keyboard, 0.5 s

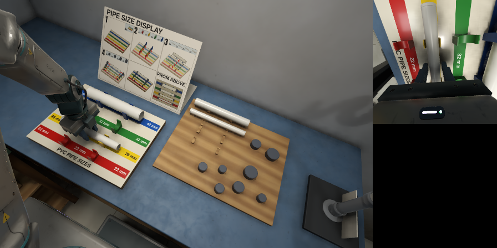R -284 638 363, 0 100 0, 43 0 90, 35. Base. Camera 1493, 8 83 55, 100 -9 0

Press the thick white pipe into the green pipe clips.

> d5 r28
